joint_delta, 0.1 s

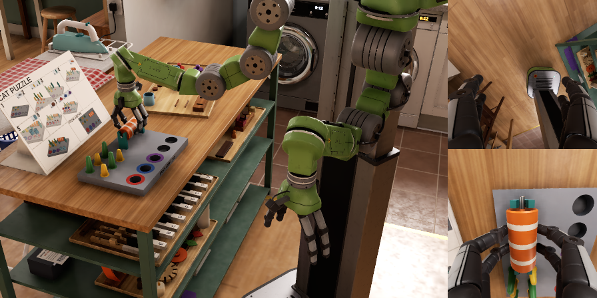R joints 51 11 33 59 132 131 -43, 380 -577 82, -1 -1 -100, -55 83 0, 40, tips 18 -27 146, 18 29 146, -18 29 146, -18 -28 146. L joints 18 -33 95 57 74 -164 146, 424 309 226, 0 0 -100, 0 -100 0, 126, tips 18 74 147, 18 -74 147, -18 -74 147, -18 74 147. Torso joints 829. Base. Camera 1089 948 1016, -50 -69 -53, -81 59 1

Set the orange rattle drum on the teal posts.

R500499500501500500500485t500517494i500476491m500476491r500525491 B500500500
